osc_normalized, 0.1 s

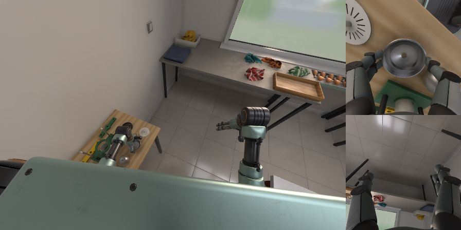R 436 -284 313, 27 -11 -96, 1 99 -11, 126, tips 0 -75 146, 12 74 147, -12 74 147. L 359 329 32, 0 0 -100, -98 -22 0, 86, tips 0 54 146, 12 -49 146, -12 -50 146. Base. Camera 121 9 892, 53 6 -85, 12 -99 0

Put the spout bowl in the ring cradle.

[0.000, 0.000, 0.000, 0.000, 0.000, 0.000, -1.00, 0.000, 0.000, 0.000, 0.000, 0.000, 0.000, 0.000, 0.000, 0.000, -0.007, 0.006, 0.093, 0.000, 0.000, 0.000, -0.11, 0.000, -0.007, -0.001, 0.000, 0.013, 0.000, 0.000, 0.010, 0.000, 0.000, 0.000, 0.000]
